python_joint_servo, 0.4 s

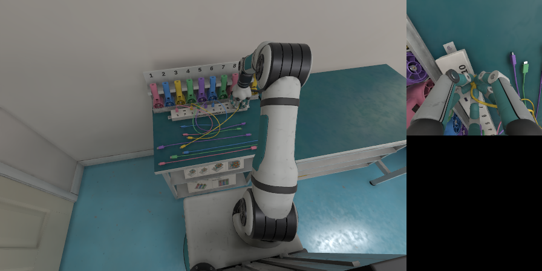R joints 13 42 86 0 52 -122, 651 -141 52, 0 0 -100, -32 95 0, 11, tips 0 -15 145, 11 -3 143, 7 10 143, -8 12 145, -12 -4 143. Torso joints 622. Base. Head -10 56. Camera 12 174 756, 55 -10 -83, -17 -99 0
arm.servo_j([0.234, 0.736, 1.502, -0.002, 0.906, -2.126])
arm.gripper.move(0.011)
arm.move_thumb(0.000, -0.015, 0.145)
arm.move_index(0.011, -0.003, 0.143)
arm.move_middle(0.007, 0.010, 0.143)
arm.move_ring(-0.008, 0.012, 0.145)
arm.move_little(-0.012, -0.004, 0.143)
torso.move(0.622)
base.move(0.000, 0.000, 0.000)
head.move(-0.172, 0.973)

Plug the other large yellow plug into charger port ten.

arm.servo_j([0.234, 0.727, 1.514, 0.000, 0.897, -2.128])
arm.gripper.move(0.000)
arm.move_thumb(0.000, -0.007, 0.141)
arm.move_index(0.002, -0.001, 0.139)
arm.move_middle(0.002, 0.003, 0.139)
arm.move_ring(-0.002, 0.002, 0.139)
arm.move_little(-0.003, -0.001, 0.138)
